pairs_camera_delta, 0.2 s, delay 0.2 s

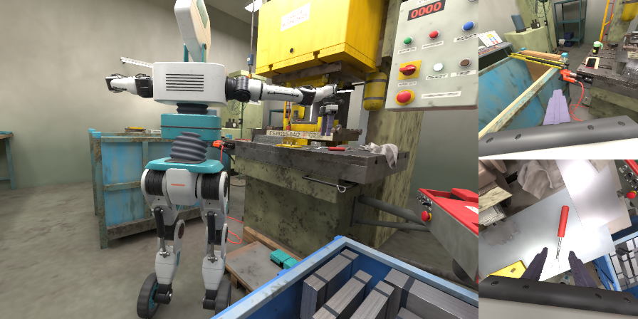R 523 -155 1211, -5 99 16, 9 16 -98, 54. L -399 -415 1513, 21 37 91, 96 8 -26, 0. Base. Camera 890, 4 -99 -16

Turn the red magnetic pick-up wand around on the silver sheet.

R: position x=+1 y=+0 z=+0 rotation rx=-0.1 ry=+0.0 rz=-0.3 grip=+3 | L: position x=+0 y=+0 z=+0 grip=+1
